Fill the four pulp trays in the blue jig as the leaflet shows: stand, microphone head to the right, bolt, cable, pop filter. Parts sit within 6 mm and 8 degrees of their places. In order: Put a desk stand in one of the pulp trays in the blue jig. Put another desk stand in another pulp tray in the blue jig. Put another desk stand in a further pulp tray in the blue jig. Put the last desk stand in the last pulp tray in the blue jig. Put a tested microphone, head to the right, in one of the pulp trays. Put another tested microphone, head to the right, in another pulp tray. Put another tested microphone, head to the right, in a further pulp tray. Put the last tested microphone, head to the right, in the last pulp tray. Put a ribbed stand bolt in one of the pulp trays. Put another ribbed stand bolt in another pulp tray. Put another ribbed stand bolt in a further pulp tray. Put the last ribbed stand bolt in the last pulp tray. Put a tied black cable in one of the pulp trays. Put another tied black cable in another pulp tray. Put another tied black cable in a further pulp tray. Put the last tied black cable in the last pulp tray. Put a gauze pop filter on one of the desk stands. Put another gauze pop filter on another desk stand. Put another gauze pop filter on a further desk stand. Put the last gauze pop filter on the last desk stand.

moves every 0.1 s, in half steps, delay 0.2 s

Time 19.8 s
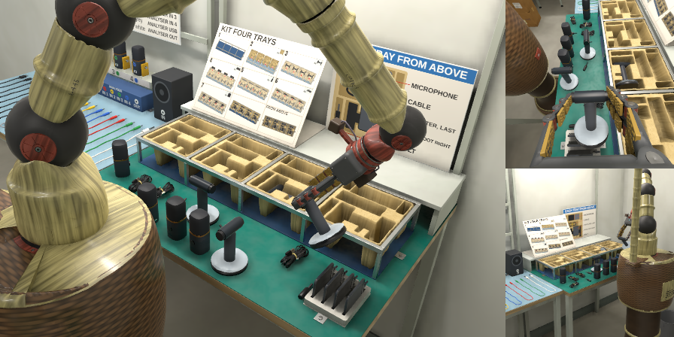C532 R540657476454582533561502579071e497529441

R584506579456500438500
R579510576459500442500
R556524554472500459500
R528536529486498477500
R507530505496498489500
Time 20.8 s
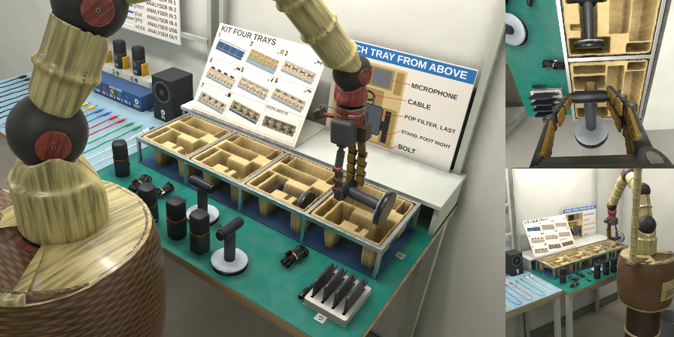C532 R564665497508599494561500579071e486527467

R497520504498500498500
R497544506496500497500
R495560507
R497556506
R498550502
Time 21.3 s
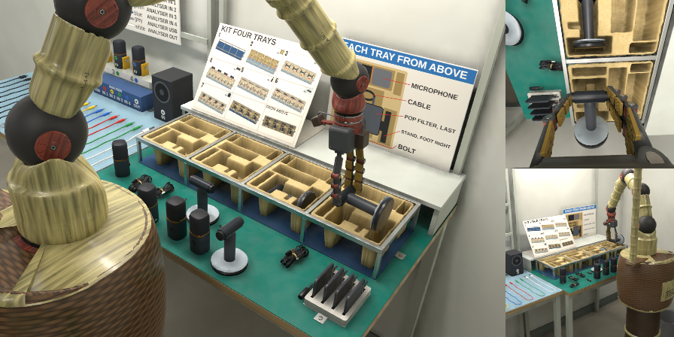C532 R564672498508599492561501579071e488530468

R496542497500500498517
R496522497
R496506499
hold
hold
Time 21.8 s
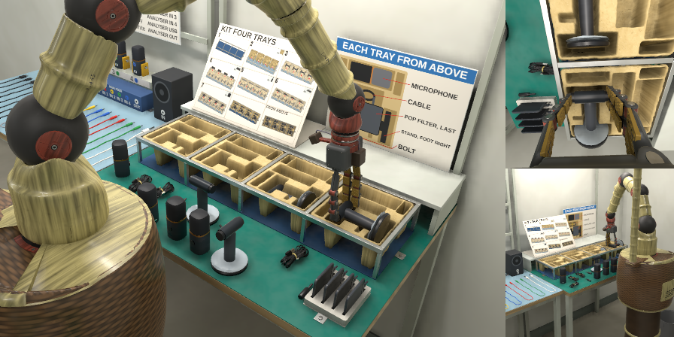C532 R564682499509599493561500579071e493537471

hold
hold
hold
R496492497
R496476499504500503500
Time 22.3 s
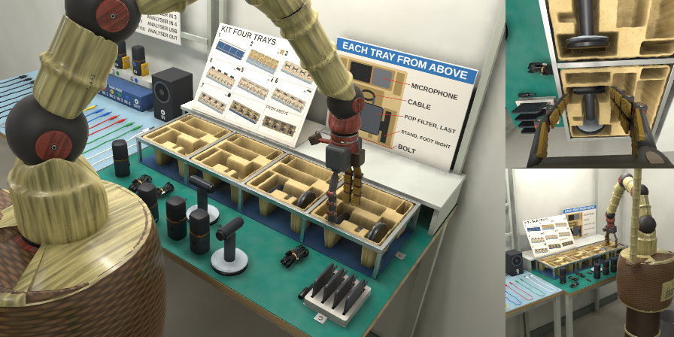C532 R564683499509599492561501579088e493537471

R490456496507500509504
R466446486516500523500
R432450472528500539500
R409468462538500549500
R397486458542500554500
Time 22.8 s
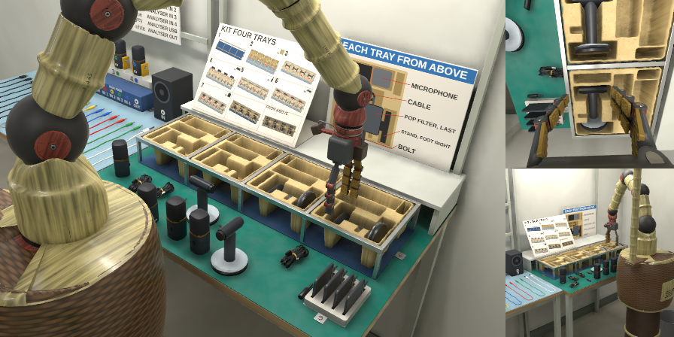C532 R559675497499600500561501579088e491533468

R391498459541500556500
R389498461541500556500
R389498461543500556500
R389498459543500558500
R390498457541500558500
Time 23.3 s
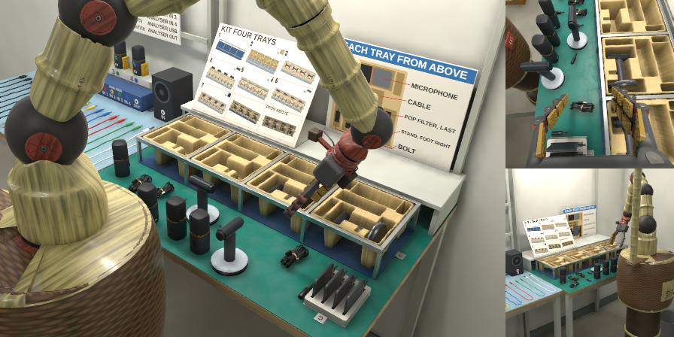C532 R536672489460587530561500579092e496533452

R390496457541500556500
R391494459541500556500
R397494460540500553500
R418496468532500542500
R443498478521500530500
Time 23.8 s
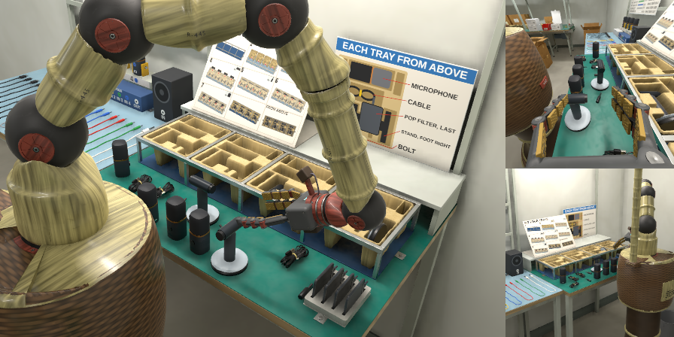C532 R510672478429544555561500579092e509549438

R467496488511498516500
hold
hold
hold
R496520499
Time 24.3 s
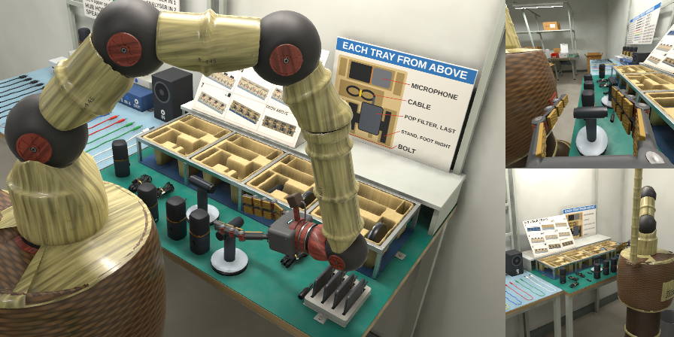C532 R498671474422517560561500579092e514561432

R496540499500502500500
R496552499
R498546498500502500460
R496528499500500500460
R496508499498500500460
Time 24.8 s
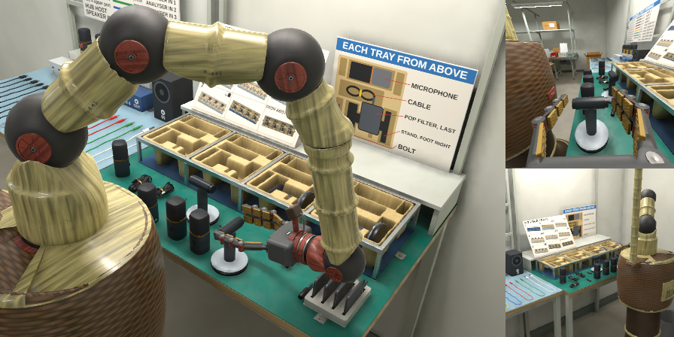C532 R498679473422517560561500579092e516568432

R498496500498500498500
R496496499500500498460
R498498500500500500460
R498498500500500500460
R498498500500500500490
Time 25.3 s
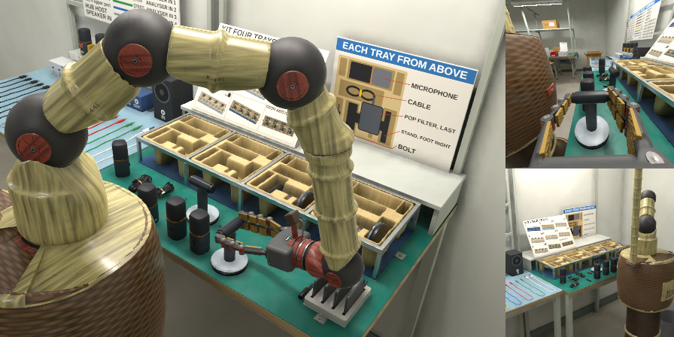C532 R498682473422517560561500579072e517571432

R498498500500500500490
R498498500500500500490
R496494499
R496474499498500498500
R498448502495500493500
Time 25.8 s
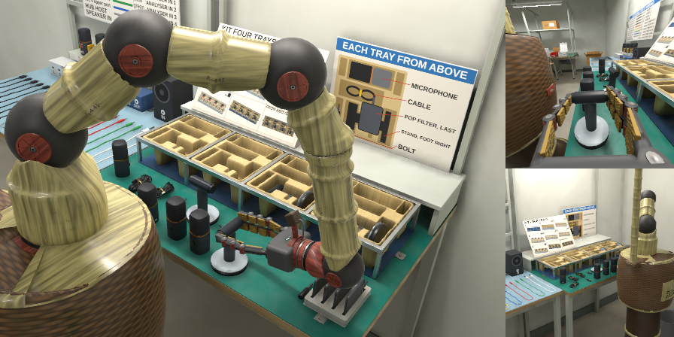C532 R498682473422517560561501579071e517571432

R498416510490500486500
R494398525483500479500
R488406559475498467500
R482430592468498460500
R479458616467498456500
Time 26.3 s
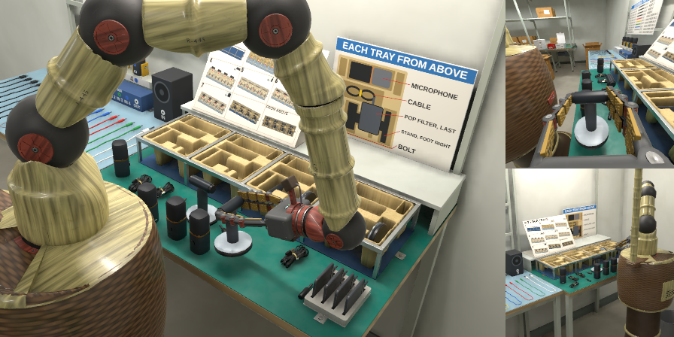C532 R497666477425532559562501578071e509551434

R480476622467500456500
R479484624467502454500
R479484624467502454500
R479482624467500454500
R479482624467500454500
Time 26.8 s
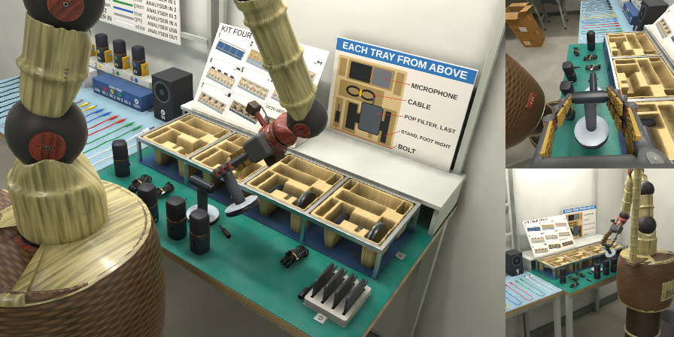C532 R492658507445573541561502579071e480521455

R479482626467500454500
R479482626469500454500
R479482628469500454500
R479488626469500456500
R479512612472500461500
